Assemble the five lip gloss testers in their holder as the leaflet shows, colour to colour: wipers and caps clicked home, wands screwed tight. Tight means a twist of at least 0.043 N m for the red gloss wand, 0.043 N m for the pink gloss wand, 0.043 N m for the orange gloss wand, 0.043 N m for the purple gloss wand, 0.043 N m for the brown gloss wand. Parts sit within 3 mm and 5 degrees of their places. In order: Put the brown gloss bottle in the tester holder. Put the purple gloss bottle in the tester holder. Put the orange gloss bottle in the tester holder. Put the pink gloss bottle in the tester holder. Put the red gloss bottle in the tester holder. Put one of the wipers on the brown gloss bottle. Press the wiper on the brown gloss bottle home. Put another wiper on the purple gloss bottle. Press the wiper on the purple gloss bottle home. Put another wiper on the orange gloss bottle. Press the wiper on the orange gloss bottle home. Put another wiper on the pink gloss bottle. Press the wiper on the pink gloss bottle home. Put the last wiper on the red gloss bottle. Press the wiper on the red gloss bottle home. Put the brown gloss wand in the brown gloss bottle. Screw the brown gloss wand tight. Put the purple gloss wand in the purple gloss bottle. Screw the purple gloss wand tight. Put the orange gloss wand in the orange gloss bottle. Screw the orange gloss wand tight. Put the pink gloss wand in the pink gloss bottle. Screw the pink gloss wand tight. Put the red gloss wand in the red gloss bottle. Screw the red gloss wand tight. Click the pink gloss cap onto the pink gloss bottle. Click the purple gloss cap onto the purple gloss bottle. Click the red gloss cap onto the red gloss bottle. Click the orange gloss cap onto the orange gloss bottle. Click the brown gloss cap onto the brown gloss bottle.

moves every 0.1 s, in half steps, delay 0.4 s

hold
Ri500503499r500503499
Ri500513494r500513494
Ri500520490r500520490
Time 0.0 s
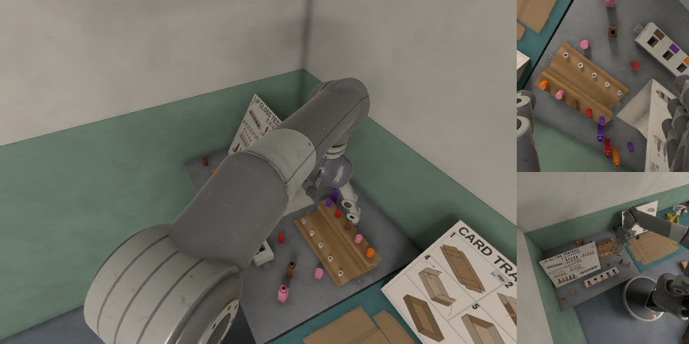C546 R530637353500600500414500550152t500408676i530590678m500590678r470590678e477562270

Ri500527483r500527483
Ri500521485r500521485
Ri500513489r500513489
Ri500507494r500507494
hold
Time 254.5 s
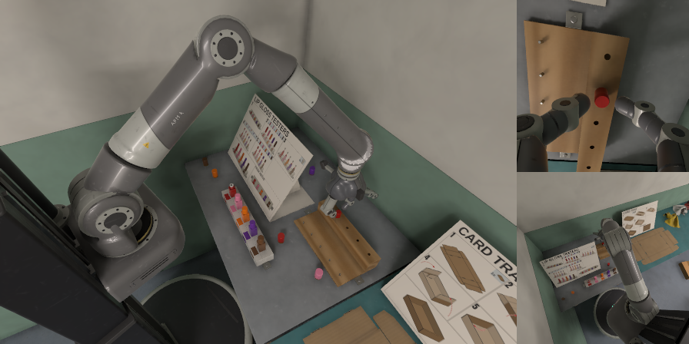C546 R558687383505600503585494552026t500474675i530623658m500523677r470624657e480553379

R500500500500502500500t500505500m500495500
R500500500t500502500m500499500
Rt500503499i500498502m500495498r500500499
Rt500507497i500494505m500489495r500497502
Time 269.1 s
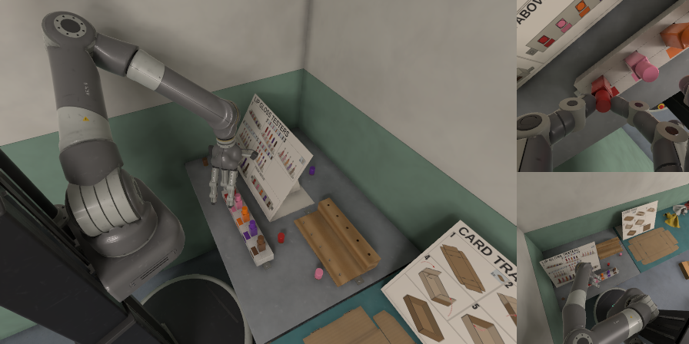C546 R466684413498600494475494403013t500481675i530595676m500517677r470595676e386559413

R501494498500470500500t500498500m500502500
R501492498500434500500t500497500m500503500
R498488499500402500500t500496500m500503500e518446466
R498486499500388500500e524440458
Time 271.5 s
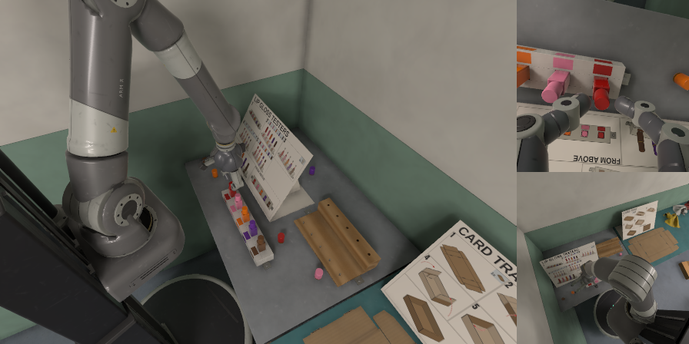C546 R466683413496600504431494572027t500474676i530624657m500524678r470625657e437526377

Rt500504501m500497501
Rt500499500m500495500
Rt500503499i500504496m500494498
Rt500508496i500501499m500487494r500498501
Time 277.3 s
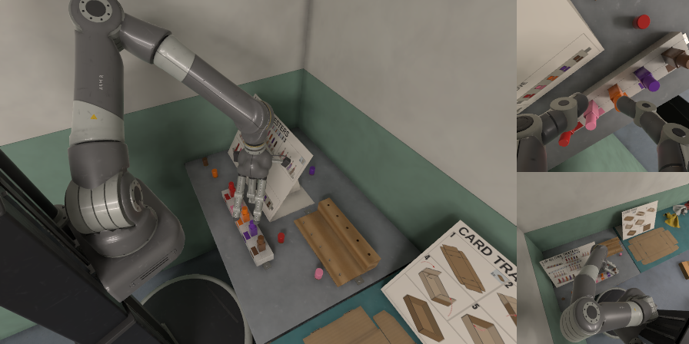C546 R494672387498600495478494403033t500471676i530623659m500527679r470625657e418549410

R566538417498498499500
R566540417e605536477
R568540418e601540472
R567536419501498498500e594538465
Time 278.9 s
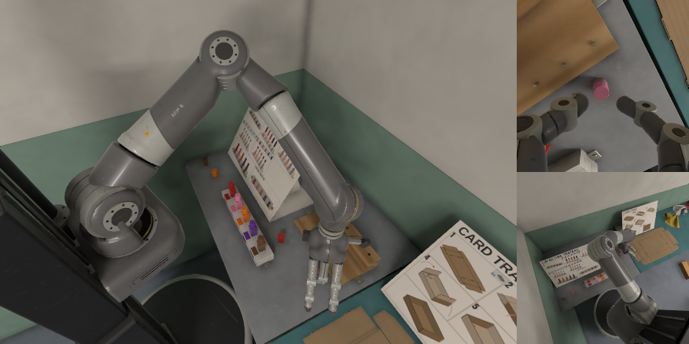C546 R537692337499600494482494402033t500471676i530623659m500527679r470625657e477566395

R500524500i500503497m500499500
R500518500t500504500i500502498m500495500
R500510500500498500500t500505500m500495500
R500502500500496500500t500505500m500494500
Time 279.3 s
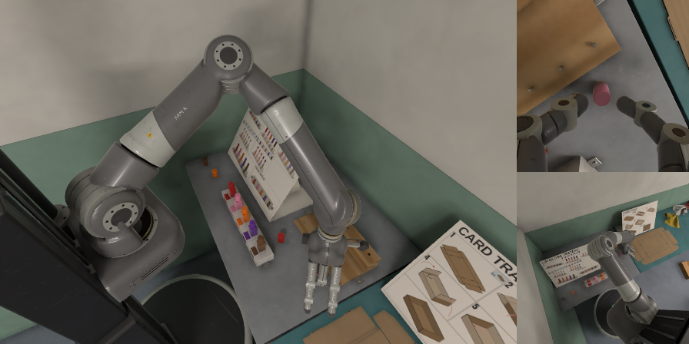C546 R537697337499600494482494402033t500471676i530623659m500527678r470625657e480570395

Rt500505500m500494500
R500500500500502500500t500505500m500495500
R500500500t500503499m500495498
Rt500510496i500499500m500483493r500495504
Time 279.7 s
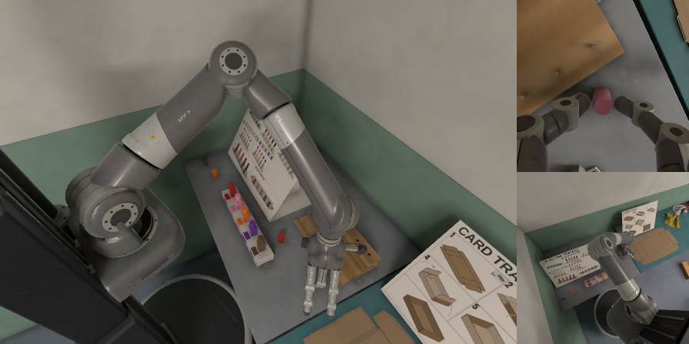C546 R537701337499600494483494402024t500474676i530622659m500522678r470625657e481571395

Rt500518492i500496503m500472486r500493506
Rt500520491i500493506m500469485r500492506
R500498500t500520491i500494504m500469485r500492506
R500492500t500520492i500496503r500492506
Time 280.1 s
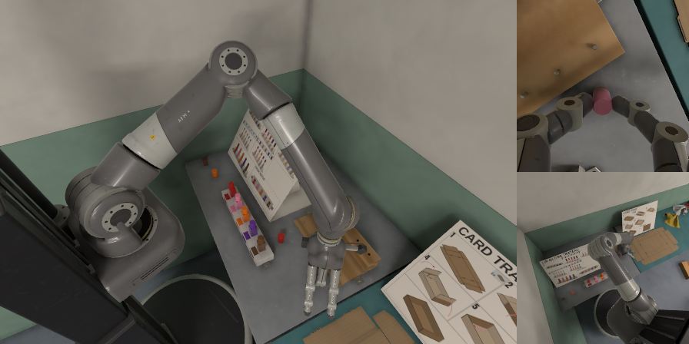C546 R537700337499600494482494402019t500477676i530622660m500519678r470624657e481571395

R496484502i500496503r500492505
R483480515i500494504r500492505
R469478532500498500500i500497502r500492505
R452472550500494500500r500492505
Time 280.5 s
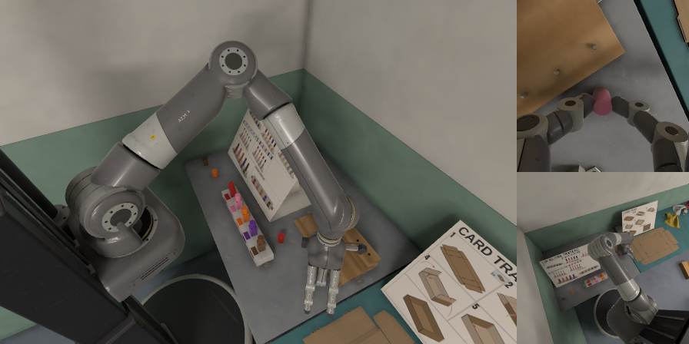C546 R537700337499600494482494402016t500479675i530612668m500518678r470615664e480571395

R439464562500492500500i500499500r500492504
R431458569500490500500r500492504e409454538
R428456574499486502500i500497501r500493503
R427454576499484502500i500495503
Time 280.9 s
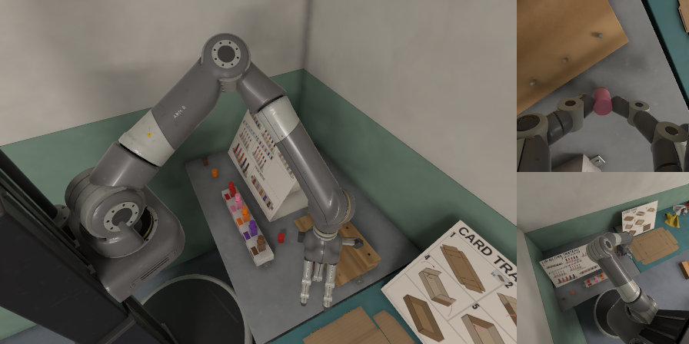C546 R532696342499600494484494402016t500479675i530607671m500518678r470605671e472564399

R430452576499484502500i500494503
R431452577501484503500i500494503
R433454578501482503500
R430456578501480503500i500496502
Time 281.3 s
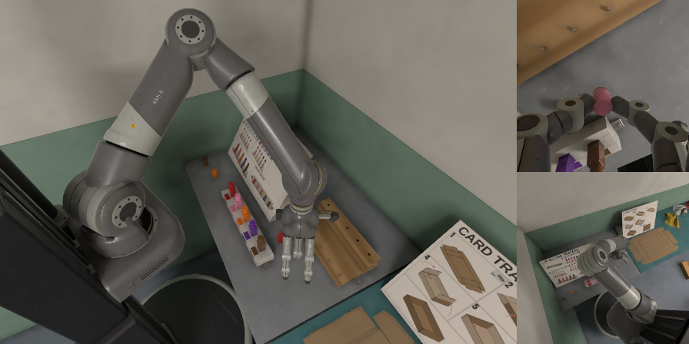C546 R516686357500600494493494400016t500479675i530605672m500518678r470596675e450553405

R429460580499478502500e389472493
R425470579499480502500e393482490
R421482577501482503500e401488486
R424494569501486503500e415496486
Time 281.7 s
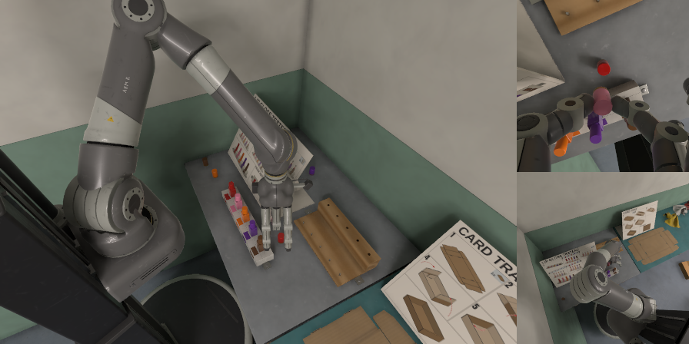C546 R501676374501600494506494400016t500479675i530598675m500518678r470594676e425543404

R432502558499490502500e430500489
R446506543e450502492
R462506528502498501500e467502495
R481504514e485500497
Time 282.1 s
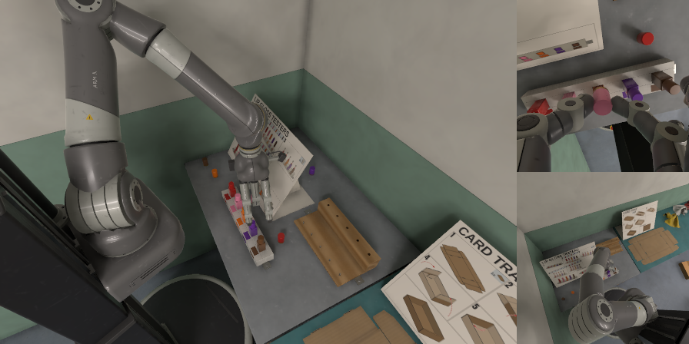C546 R484670391502600494520494402016t500479675i530596676m500518678r470594676e403541401

hold
hold
hold
R501506498
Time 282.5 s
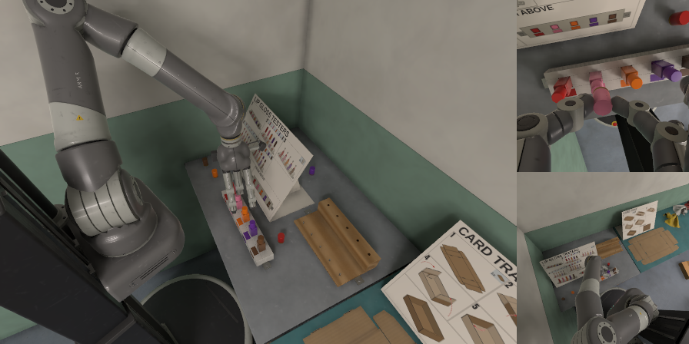C546 R473671399502600493523493403016t500479675i530596676m500518678r470594676e394541400

R500512500
R500516500
R498520499499500497500
R499526497
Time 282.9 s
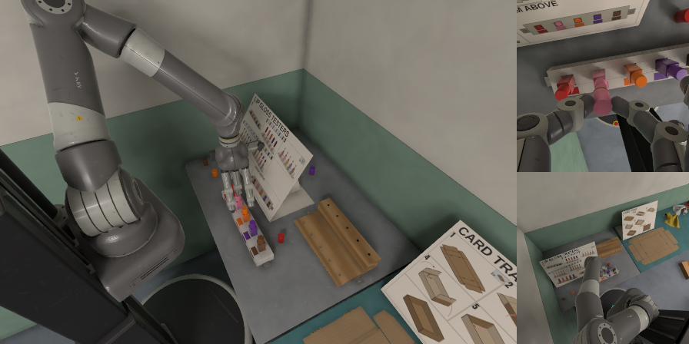C546 R473671399501600494523494403016t500479675i530596676m500518678r470594676e395541400

R500530500
R502528501
R500526500
R498522499
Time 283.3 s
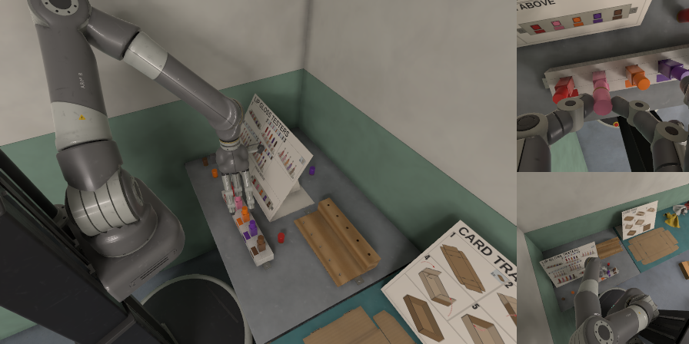C546 R473675399502600493523493403016t500479675i530596676m500518678r470594676e396544403

R500516500
R500510500
hold
hold
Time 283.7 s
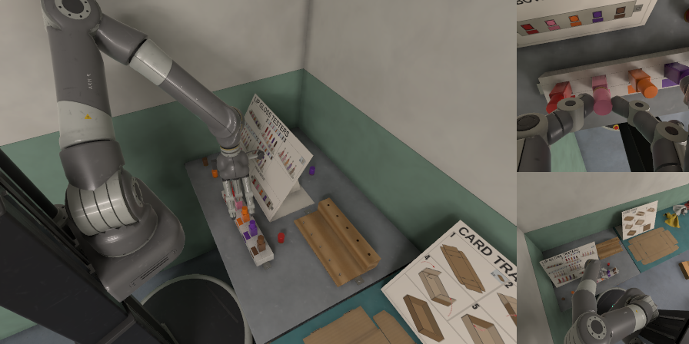C546 R473682399502600493523493403016t500479675i530596676m500518678r470594676e399546407

R500504500t500510497m500484494
R500500500t500499500m500499500
Rt500498500m500501500
Rt500497500m500502500
Rt500497500m500503500
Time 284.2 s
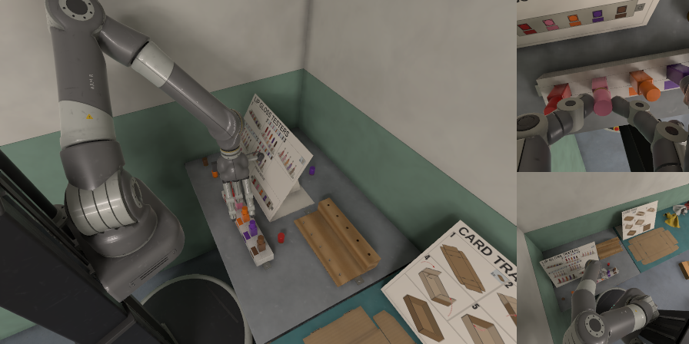C546 R473682399503600494523493403016t500479675i530596676m500518677r470594676e399546407

R500500500t500495500i500508496m500506500r500509496
Rt500495500i500517490m500506500r500516492
Rt500497500i500517490r500517491
R500498500t500498500i500516489r500516489
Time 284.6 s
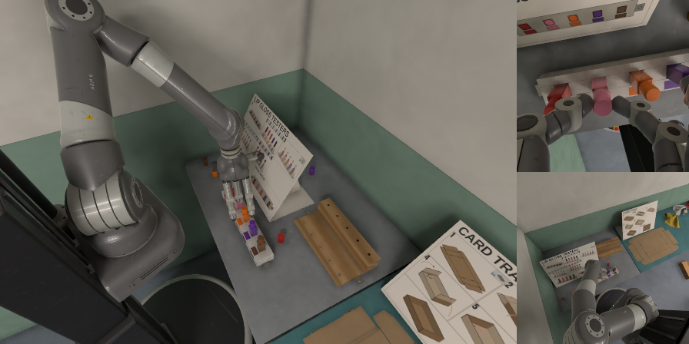C546 R473682399503600493523493403022t500476675i530596676m500521678r470594676e399547407

R500492500i500513490r500514489
R500484500i500510492r500511491
R500476500
R503468499
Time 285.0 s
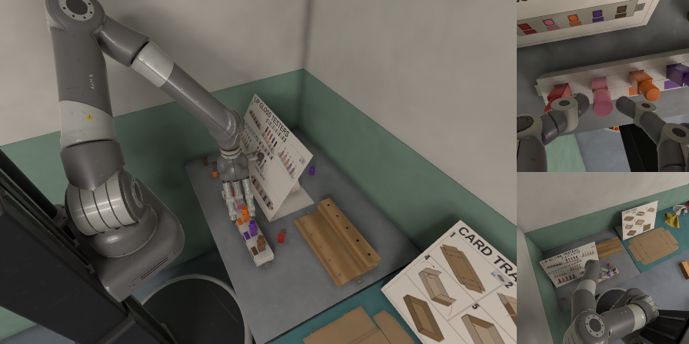C546 R473682399503600493523493403032t500471675i530612667m500527678r470611668e399546407

R510452500r500502499
R523436501
R544422503
R565412503i500500499
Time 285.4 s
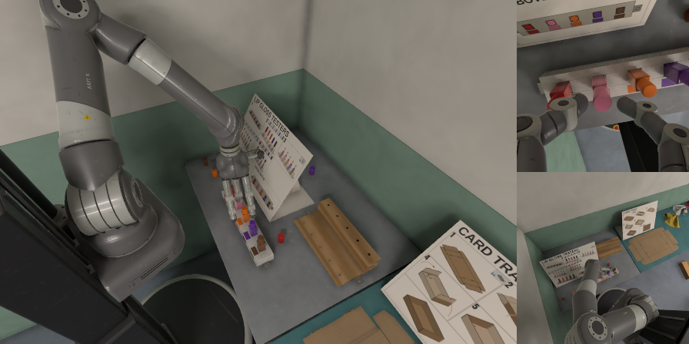C546 R473678399503600494523493403033t500471675i530624657m500527678r470623658e397544403

R582410504
R589414504i500502498
R595420506
R598426508
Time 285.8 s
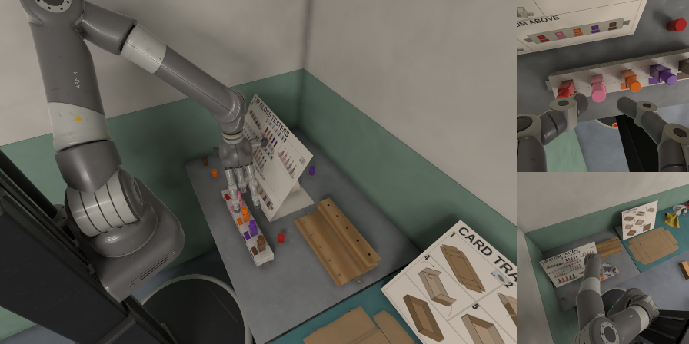C546 R480663399503600494523493403033t500470675i530624657m500527678r470625657e397538397

R603434512
R605442516
R611452522502500501500
R612466527
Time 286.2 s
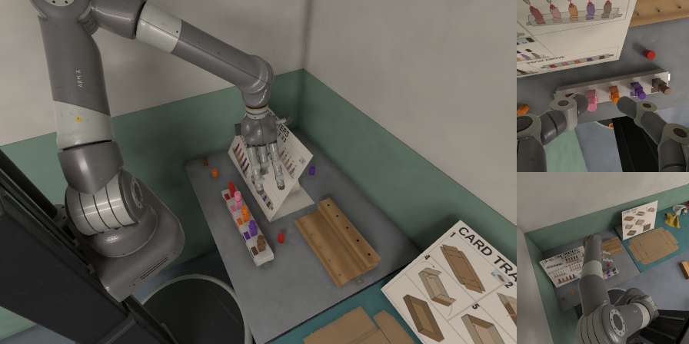C546 R500644401503600494523493403033t500470675i530622659m500527678r470625657e410536397

R606492536
R593518544
R578548553e573568535
R562574559
